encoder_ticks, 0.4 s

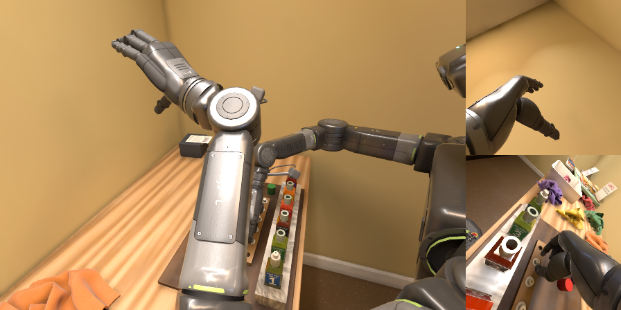R joints 96 6 -85 80 107 -63 -38, 451 141 58, 0 -1 -100, -29 96 0, 11, tips 15 28 125, 15 65 125, 7 43 74, -10 40 66, -22 39 59. L joints 104 59 -54 113 20 -57 60, 604 275 488, 94 0 -34, -34 0 -94, 96, tips 15 12 123, 21 -106 124, 4 -106 125, -13 -107 122, -28 -104 102. Torso joints 171. Camera 199 528 574, 55 -68 -49, -78 -62 -2
3141,2120,1078,2959,3261,1329,1618,11,15,28,125,15,65,125,7,43,74,-10,40,66,-22,39,59,3226,2714,1429,3334,2275,1404,2731,96,15,12,123,21,-106,124,4,-106,125,-13,-107,122,-28,-104,102,171

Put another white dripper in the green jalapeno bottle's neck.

3133,2119,1076,2956,3256,1333,1610,12,15,28,124,15,64,125,7,43,74,-10,40,66,-21,40,59,3226,2714,1429,3333,2275,1404,2731,96,15,12,123,21,-106,124,4,-106,125,-13,-107,122,-28,-104,102,171
